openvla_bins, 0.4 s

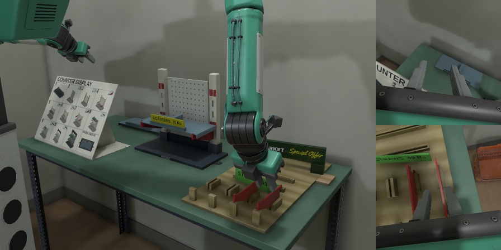R 196 148 863, 37 68 64, 76 18 -62, 26. L -420 -272 1433, 25 24 94, 96 8 -28, 42. Base. Camera 478, -2 -96 -29

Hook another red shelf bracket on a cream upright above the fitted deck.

130 130 126 128 124 127 61 128 128 128 128 128 128 98 128 128 128
